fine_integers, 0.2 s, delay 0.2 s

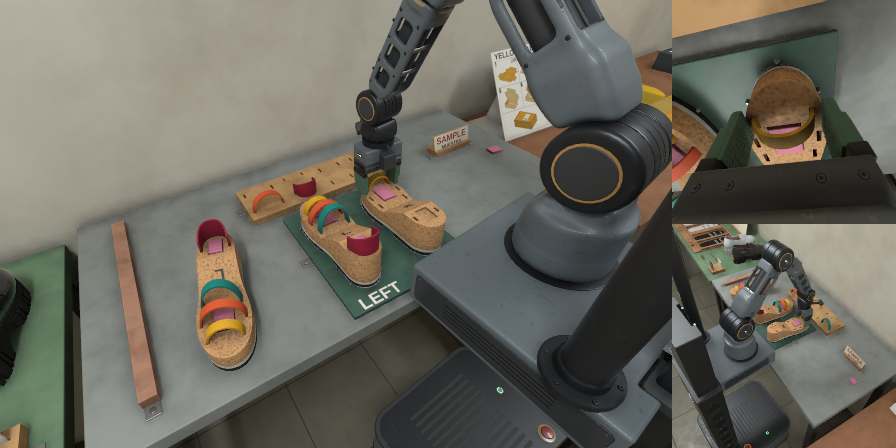R 461 24 65, -1 0 -100, -10 -99 0, 74. Base. Camera -72 498 555, 63 -41 -66, -58 -81 -5
46137,2371,6470,-31361,1626,154,7421,0,0,0

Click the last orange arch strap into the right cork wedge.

46300,2538,8158,-31361,1624,141,7421,-6,0,0
